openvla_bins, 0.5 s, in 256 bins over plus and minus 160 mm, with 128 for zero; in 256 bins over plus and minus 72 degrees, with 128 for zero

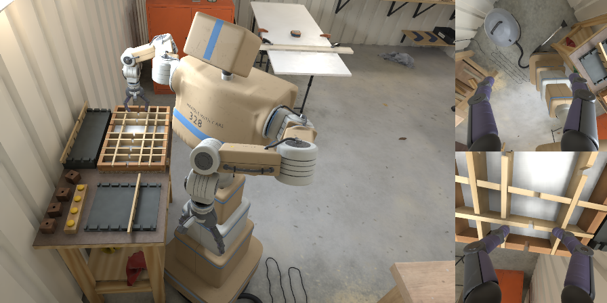R -496 -233 1695, -8 71 69, -97 9 -21, 74, tips 0 -46 146, 0 45 146. L -76 244 894, -8 71 70, -81 -45 37, 126, tips 0 75 146, 0 -74 147. Base. Camera 1137, 8 -71 -69

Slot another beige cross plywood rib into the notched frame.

127 129 129 127 137 136 151 128 128 128 128 128 128 128 128 128 128 128 128 255 128 128 128 128 128 128 128 128 128
